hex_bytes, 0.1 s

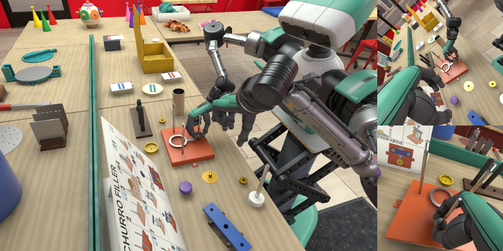R 64 639 750, 4 94 -33, -99 1 -10, 18, tips 15 30 124, 24 60 125, 6 66 126, -10 40 60, -21 40 54. L 122 373 448, 0 100 0, 33 0 -94, 45, tips 15 -17 124, 23 -77 125, 6 -77 125, -10 -40 66, -21 -39 59. Base. Camera 690, 2 62 78, 100 -4 0

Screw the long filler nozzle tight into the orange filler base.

80180B7F872A7F7A97F7B8008008008008008008008008008008008007FE8037EE800800800800800800880800800800800800800800800800800800800800800800800800800
